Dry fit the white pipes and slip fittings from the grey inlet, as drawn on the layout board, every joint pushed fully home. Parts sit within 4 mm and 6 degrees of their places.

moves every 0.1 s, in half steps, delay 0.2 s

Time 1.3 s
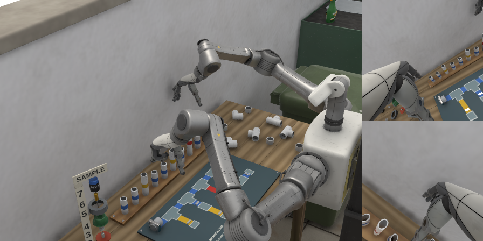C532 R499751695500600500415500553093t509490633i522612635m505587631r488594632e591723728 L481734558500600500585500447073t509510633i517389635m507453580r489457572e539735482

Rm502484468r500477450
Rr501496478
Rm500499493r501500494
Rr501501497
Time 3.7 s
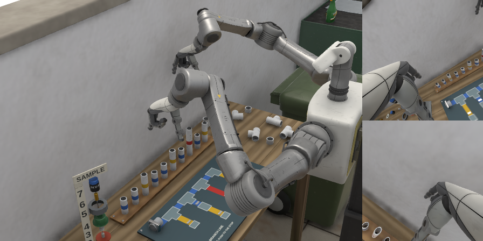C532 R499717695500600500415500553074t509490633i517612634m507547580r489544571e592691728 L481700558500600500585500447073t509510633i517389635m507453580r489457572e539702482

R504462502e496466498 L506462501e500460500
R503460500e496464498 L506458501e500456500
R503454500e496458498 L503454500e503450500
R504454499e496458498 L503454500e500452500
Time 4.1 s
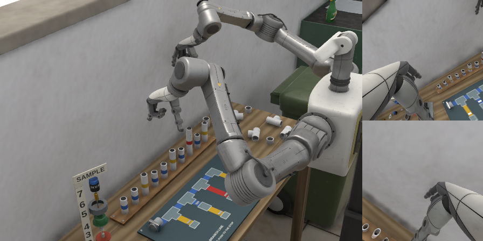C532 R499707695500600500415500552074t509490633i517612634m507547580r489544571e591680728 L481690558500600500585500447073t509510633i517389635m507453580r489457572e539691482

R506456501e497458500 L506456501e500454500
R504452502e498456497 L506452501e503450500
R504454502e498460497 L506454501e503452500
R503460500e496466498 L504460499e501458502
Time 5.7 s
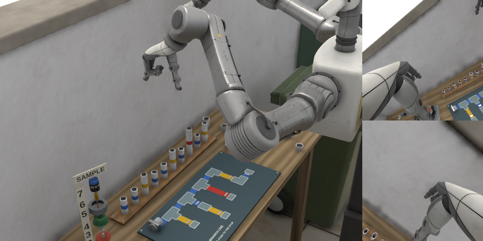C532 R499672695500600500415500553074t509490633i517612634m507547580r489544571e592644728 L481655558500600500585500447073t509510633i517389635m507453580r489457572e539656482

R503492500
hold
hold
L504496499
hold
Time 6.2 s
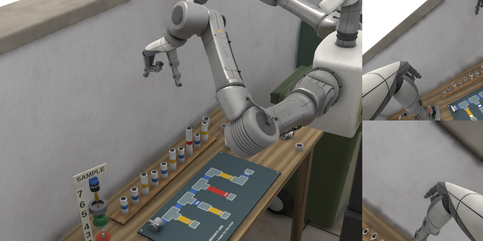C532 R499670695500600500415500553074t509490633i517612634m507547580r489544571e592642728 L481653558500600500585500447073t509510633i517389635m507453580r489457572e539654482

hold
B500501500
B500507502
B501519505
B501531509
B501540512
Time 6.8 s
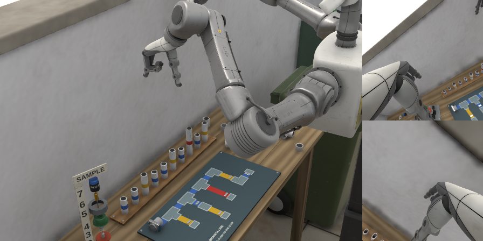C532 R498670693500600500415500552074t509490633i517612634m507547580r489544571e589642725 L481653557500600500585500448073t509510633i517389635m507453580r489457572e538655478

B502547514
B502551515
B502551514
B501547513
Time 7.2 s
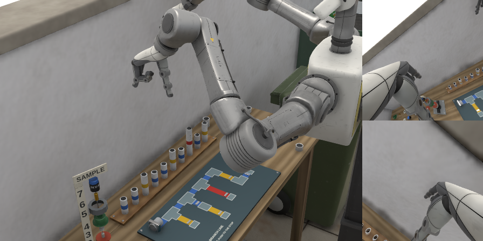C532 R486670675500600500413500549074t509490633i517612634m507547580r489544571e577642711 L473653538500600500587500451073t509510633i517389635m507453580r489457572e534655464

B501541512
B501531509
B501519506
hold
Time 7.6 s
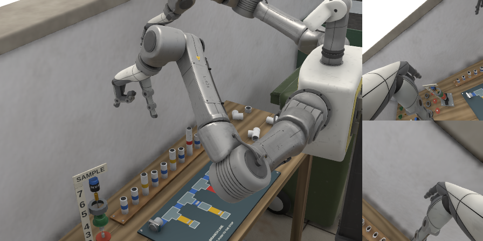C532 R471670651500600500411500546074t509490633i517612634m507547580r489544571e562642692 L464653513500600500589500454073t509510633i517389635m507453580r489457572e528654443

hold
hold
hold
hold
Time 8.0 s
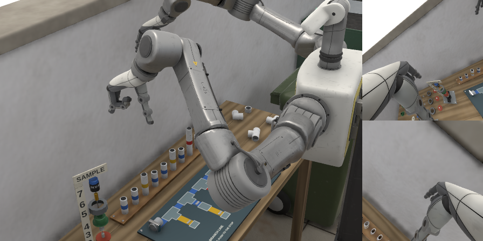C532 R469670646500600500411500545074t509490633i517612634m507547580r489544571e559642688 L463653508500600500589500455073t509510633i517389635m507453580r489457572e527654437

hold
hold
hold
hold
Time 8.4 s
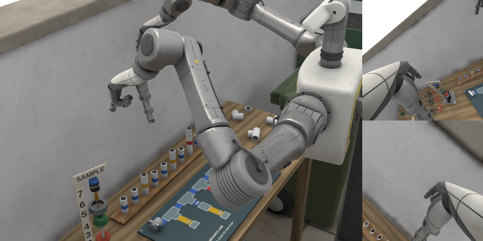C532 R468670645500600500411500545074t509490633i517612634m507547580r489544571e558642687 L463653507500600500589500455073t509510633i517389635m507453580r489457572e527655437

hold
hold
hold
R503502493497500500500 L502500496
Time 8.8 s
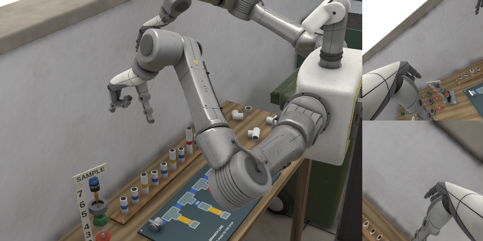C532 R469670646500600500411500545074t509490633i517612634m507547580r489544571e558642687 L463653508500600500589500455073t509510633i517389635m507453580r489457572e527654437

R505510494490502500500
R510520493478502501500
R516528491468504501500e512532523
R521536488460508499500e514538527
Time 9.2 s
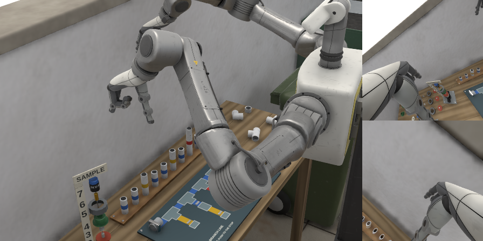C532 R469671644501600497411502545074t509490633i517612634m507547580r489544571e558643688 L463653507500600500589500455073t509510633i517389635m507453580r489457572e527655437

R524538482450512499500e519552533
R528538475439514497500e529562541
R533534474429518494500e536568543
R538524477421524490500e546578546
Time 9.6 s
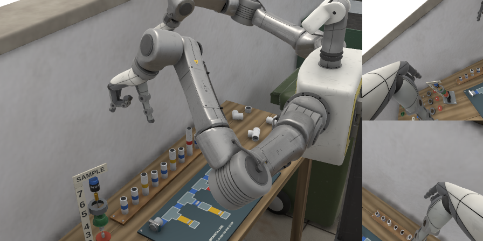C532 R472679640500595469414515548074t509490633i517612634m507547580r489544571e562652694 L463653508500600500589500455073t509510633i517389635m507453580r489457572e527654437

R544512486412532484500e557584548
R548502498404538480500e568586547
R548490512398542475500e579588544
R547480530393546468500e588584540
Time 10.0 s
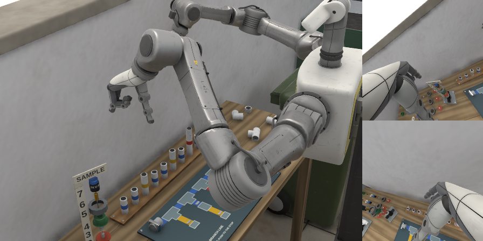C532 R480683632493556418427554543074t509490633i517612634m507547580r489544571e577671707 L463653508500600500589500455073t509510633i517389635m507453580r489457572e527655437

R545476552390550461500e600580536
R542476576386552454500e607576529
R539482598383554447500e614574521
R538496621380556443500e619562515
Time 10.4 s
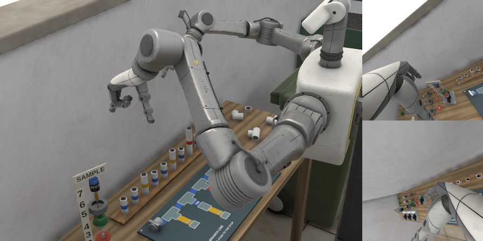C532 R487677638469497405452587513074t509490633i517612634m507547580r489544571e592683714 L463653508500600500589500455073t509510633i517389635m507453580r489457572e527655437

R540516634381556441500e622550508
R544538643380556436500e623534503
R550560644380556436500e621522497
R558584638383556437500
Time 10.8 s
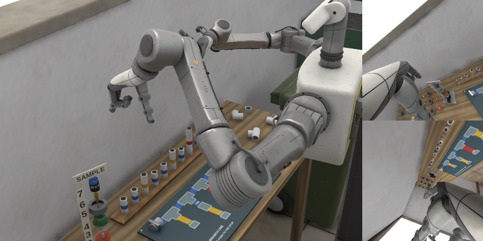C532 R493674664425454453483583447074t509490633i517612634m507547580r489544571e619695718 L463653508500600500589500455073t509510633i517389635m507453580r489457572e527655437

R569604626384556436500
R580620610390558436500
R590630590396558437500
R601634568401558438500
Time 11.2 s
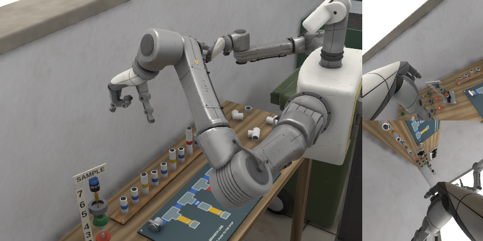C532 R504693696403488520478522405074t509490633i517612634m507547580r489544571e644696716 L463653508500600500589500455073t509510633i517389635m507453580r489457572e527655437

R607632546408558441500
R613626527417556444500e562466483
R616616510427554447500e554466483
R614606494435552448500e541456488
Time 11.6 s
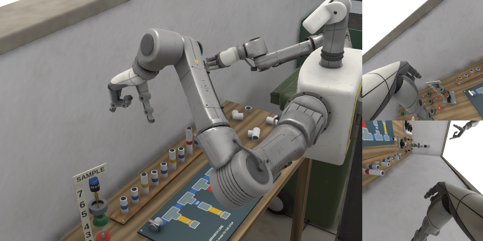C532 R525724713427555541438475425074t509490633i517612634m507547580r489544571e663689713 L463653508500600500589500455073t509510633i517389635m507453580r489457572e527654437

R607590484443548452500e530458491
R598574479451542456500
R587558477460536462500
R576546475469530468500e511474495 Le500498500
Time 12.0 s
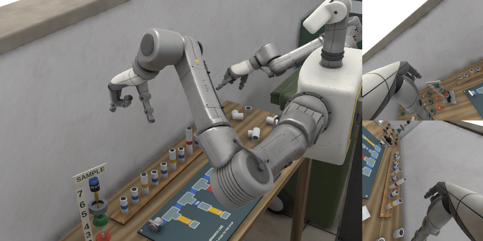C532 R554751711473594520406479473074t509490633i517612634m507547580r489544571e674679709 L463653508500600500589500455073t509510633i517389635m507453580r489457572e527654437

R561534478477524475500
R543522484484516482500
R525510490492510489500
R511502495
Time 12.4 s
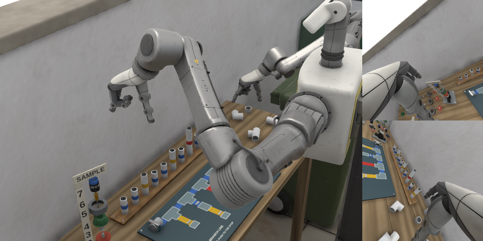C532 R568760707495600504400495495074t509490633i517612634m507547580r489544571e676676708 L463653508500600500589500455073t509510633i517389635m507453580r489457572e527654437

R503500498499500498500
hold
R503498500
hold
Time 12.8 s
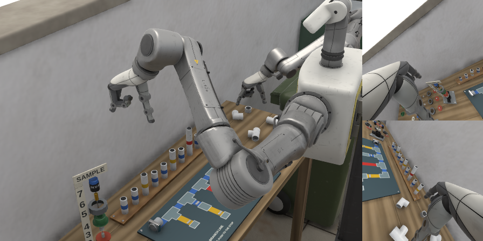C532 R571762705500600500400500499074t509490633i517612634m507547580r489544571e676674708 L463653508500600500589500455073t509510633i517389635m507453580r489457572e527654437

hold
hold
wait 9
R524512505496508501500t500503501i499497501 L498522511500504500500t500497501i499501500
R547528510491516501500t501506501i500490502 L493546525500510500500t501494501i499504501
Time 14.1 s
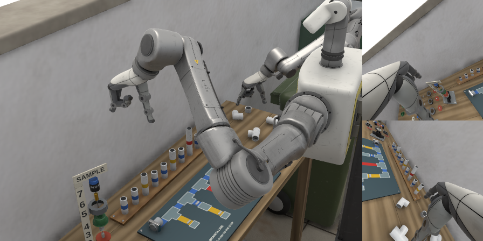C532 R571761705500600500400500499074t509490633i517612634m507547580r489544571e676674708 L463653508500600500589500455073t509510633i517389635m507453580r489457572e527654437

R566542516487522502500t502509500i500487501 L490564537498516501500t502491500i500507500
R578550523484526502500t502510500i500487500 L490576544500518503500t502490500i500507500
R585554525484528502500t502510500i500490500 L486584549500518503500t501490500i500507499
R590558526482530503500t502510500i500490500 L483592552501520502500t502490500i500508499
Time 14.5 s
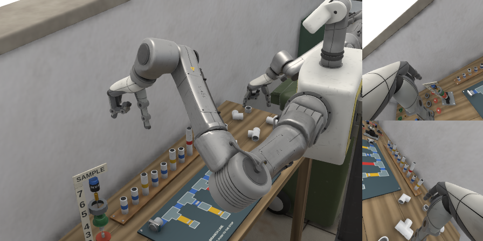C532 R579767707499600494400499509062t510496634i516602636m507547580r489544571e682674705 L461662513500600499586499449063t510504634i516395636m507453580r489457572e526656437

R592560525484532505500t502510500i500494500 L483592552501522502500t502490500i500509500e493490507
R592560525484532505500t501504500i500495500 L483594552500522503500t502490500i500510500e481506511
R588556523485530506500t501504500 L483592552500520503500t501496500i500505500e458546520
R581552523486526508500t500501500i500498500 L481592556501520502500t501497500i500504500
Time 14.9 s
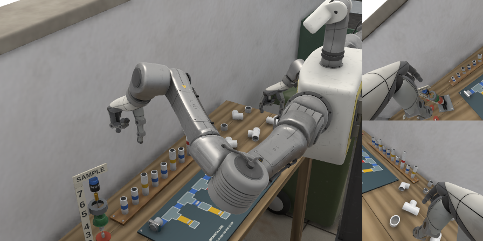C532 R600781713492598480406500534042t512511634i516589635m507547580r489544571e696679695 L457684525499600498576499435043t512489634i516408635m507453580r489457572e524657439

R567544518487522507500t500506500i500494500m500500498r500500499 L481594556501522502500t500498500i500504500
R554534513491518504500t500501500i499500500m500499500r500499500 L481594553500522503500i500504500
R534520505496512501500i500499500m500500501 L483594552500520503500
Rt500499500i500503500m500500501r500500501 L485592551500520503500t500498500
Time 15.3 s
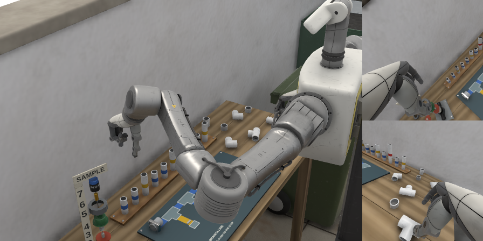C532 R615791717484595473413499549038t512513634i516586635m507547580r489544571e699681692 L453701536498600498567499426036t513485634i516413635m507453580r489457572e515670444

Rt500501500 L485590551501520504500t500499500i500503500
Rt500501500 L483592552502520503500t500495499i501508499m500500498r500499498
R500498500 L483594552501522502500t500499500i500499500m501500500r501500500
L483592552500522503500i500497500m500500501
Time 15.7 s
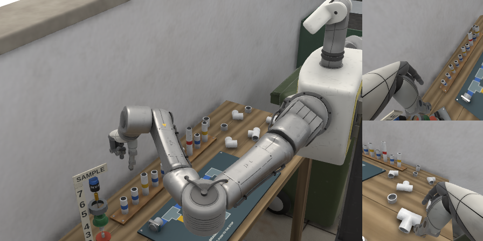C532 R619793718482594471416500554037t513514634i516587635m507547580r489543572e701682690 L449722547496600497554500416033t513483634i516416635m507453580r489457572e507688452

L483592552500520503500m500500501r500500501
L485592551500520503500
L484590549501520504500
L482592550501520504500
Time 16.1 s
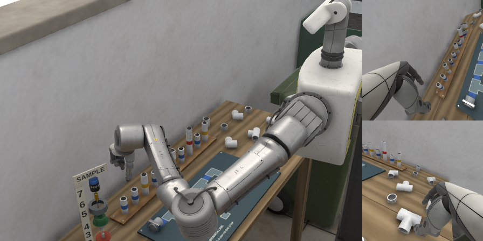C532 R619793718482594472416500554037t513514634i516587635m507547580r489544572e701682690 L445742559495600497540499408032t513482634i517416635m507453580r490457572e502702463

L482592550500520503500
L482590550500520503500
L482586547501520504500
L484580543502518503500
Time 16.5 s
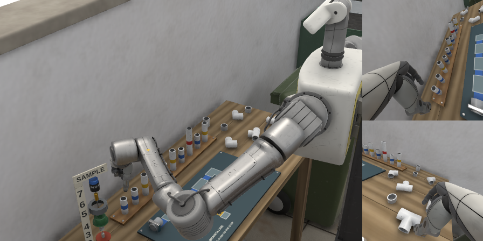C532 R619793718482594472416500554037t513514634i516587635m507547580r489544572e701682690 L441765572493600498524499403032t513482634i517416635m507453580r489456572e498716479

L486568535501514502500
L490554527501510502500
L495528514500506503500
L498508501
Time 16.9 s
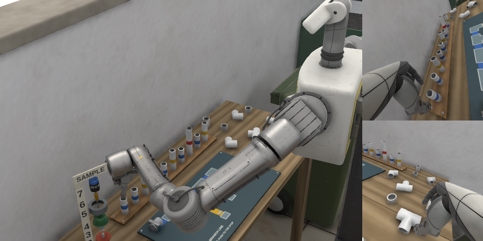C532 R619793718482594472416500554037t513514634i516587635m507547580r489544572e701682690 L438780581492600499512500401032t513482634i517416635m507453580r489456572e497721488

hold
hold
hold
hold
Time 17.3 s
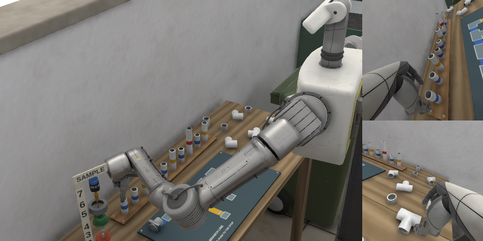C532 R619793718482594472416500554037t513514634i516587635m507547580r489544572e701682690 L437784583491600499509500400032t513482634i517416635m507453580r489456572e497722492

hold
hold
R501496494 L502498496
L503496493
hold
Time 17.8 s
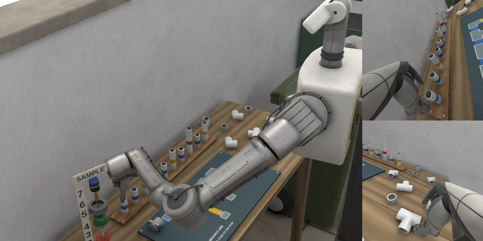C532 R619793718482594472416500554037t513514634i516587635m507547580r489544572e701682690 L437784583491600499509500400032t513482634i517416635m507453580r489456572e497722492

hold
hold
R500512497i500498500 L500514500t501498500i500501500
R499528496500500503500t501503500i500495500 L498532501502500499500t501495500i500504500
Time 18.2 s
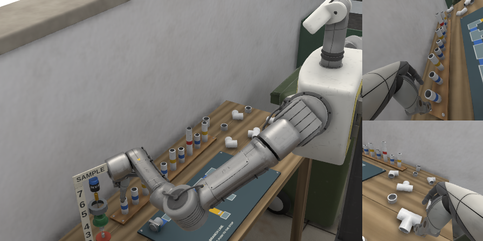C532 R619793718482594472416500554037t513514634i516587635m507547580r489544572e701682690 L437784582491600499509500400032t513482634i517416635m507453580r489456572e497722491

R500542497 L500546500t501495500
R500548497500500500500i500495500 L500548500t501496500i500505500
R500542497t500502500i500495500 L502542499t501497500i500504500
R502530499t500502500i500495500 L500532497t501497500i500504500
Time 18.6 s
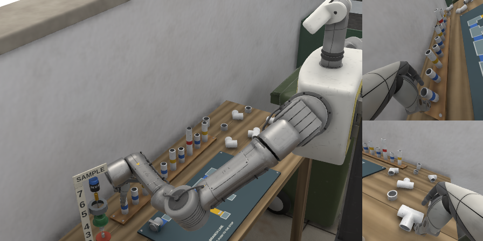C532 R618802718481594471416500554032t513517634i516582635m507547580r489544572e699689691 L437793583492600499509500400025t514477634i517420635m507453580r489456572e498726495

R503514498t501503500i500495500 L500516497t501497500i500504500
Rt501504500i500495500 L502504496t501497500i500504500
R500498497t501504500i500495500 Lt501497500i500504500
Rt501504500i500495500 Lt501496500i500504500
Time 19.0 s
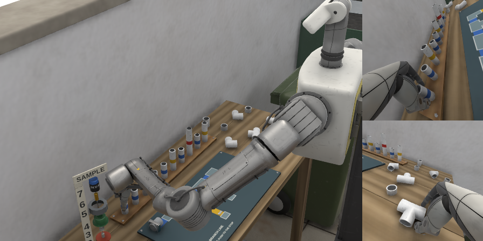C532 R619806718481594471416500554026t513519634i516577636m507547580r489544572e698693691 L436797583492600499509500400020t514474634i517425635m507453580r489456572e499727496

Rt501504500i500494500 Li500504500
Rt501504500i500494500 Lt501497500i500504500
Rt500501500i500499499 Lt500501500i500504500
R500494497t500505499i500495498m500500499r500500499 L500498497i500505500
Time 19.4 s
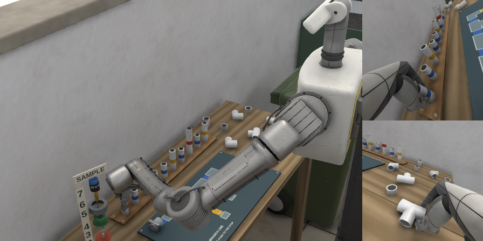C532 R619806718481594471416500554019t514524634i517571636m507547580r489544572e698693691 L437797583492600499509500400014t515471634i517429635m507453579r489456572e499728496

R500476497t501511498i501489497m500500497r500500497 L500482497t500497499i500502499
R499456496t501515497i502486496m500500496 L502462496t501491499i501507498m500500499r500500498
R490444493t501514497r500500497 L511450495502496499500t501486497i501511496m500500496r500500497
R473442487t501515497i502486496m500500497r500500497 L525448494502490496500t501486497i502513496r500500497
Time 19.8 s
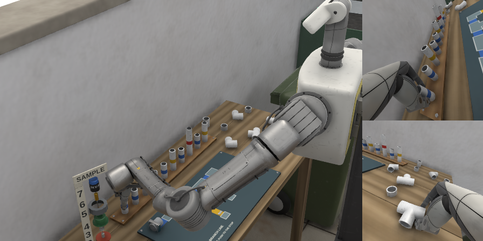C532 R618803718481594471416500554018t514524634i516570635m507547578r489544570e699691691 L437795583492600499509500400013t515472634i517432635m507453580r489456572e499727495

R446456480t501515497m500500497r500500497 L537458490501482492500t501486496i502514495m500500497r500500497
R420474471t501515497m500500497r500500497 L547472490502476489500t501486497i502514496m500500497r500500497
R405484467t501515497m500500497r500501497 L557486491502470489500t501486496m500500497r500500497
R397486466t501515497m500500497r500501497 L567498491503468488500t501486496m500500497r500500497
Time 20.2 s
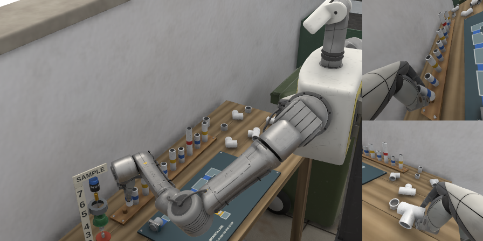C532 R607793714482594471416500554018t514525634i516569635m507547574r489544566e701692688 L444785582497600500522500402011t515470634i517433635m507453575r489456567e501726487

R395488465t501515497m500500497r500501497 L569504492505466486500t501486496m500500497r500499497
R395490465t501515497m500500497r500501497 L568506498506466488500t500486497m500500497r500499497
R395490465500502503500t501515497m500501497 L568510505508466487500t500487497m500500497r500499497
R397490466t501515497r500501499 L567516511508466487500t500486497m500500497r500499498
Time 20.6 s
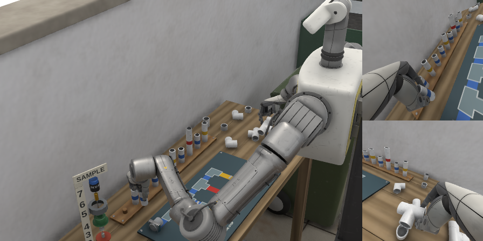C532 R587791708482594471416500554017t514525634i516569635m507547571r489545562e697706686 L457785581505600502543500410011t515469634i516432635m507453572r489456563e508732481

R397490463t501515497r500501499 L565518515509466489500t500486496m500499498
R395488465500500500500t500515497 L564518518507466490500t500486496m500499498r500498499
R395488465t500515497 L566520516507466490500t500486496
R399490462t500515497 L563522516510466490500t500486496
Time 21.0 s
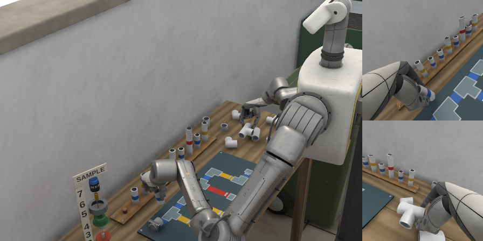C532 R562789700481594471416500555018t514525634i516569635m507548568r489546560e679728687 L473789585512599512567500426011t515469634i516432635m507452568r489454561e524747482

R406492455501502502500t500515496 L551524510510472493500t500486496
R413494444t500515496 L535528497506480495500t500486496
R425498431t500515497 L508526480503490498500t500486496
R434500419500500500500t500514497 L484526465500496500500t500486496
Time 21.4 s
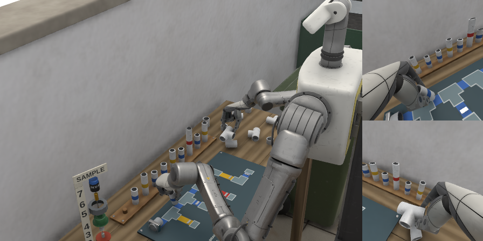C532 R543788692481594471417500555018t514525634i516569635m507548568r489546560e665739687 L483793587514597520580500440011t515469634i516432635m507452567r489453560e537756485

R443502408t500514497 L474520460497500502500t500486496
R450504400t500515497 L475514462492500506500t500486496
R455506400t500515497 L482512468484500512500t500486497
R455508400500502500500t500515497 L488514477477500516500t500486497
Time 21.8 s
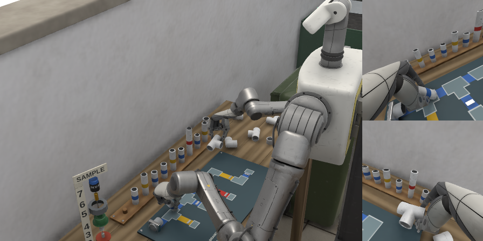C532 R529789674481594471417500555018t514525634i516569635m507548568r489546560e650751679 L480798581513597520582500443011t515469634i516432635m507452567r489453560e541756481

R455508400t500515497 L488518479484500512500t500486496
R453506401t500515497 L486522478497500502500t500486496
R455508400t500515497e441526442 L489516481510500493500t499486496
R453506398t500515497e439522440 L495506489518500487500t499486496
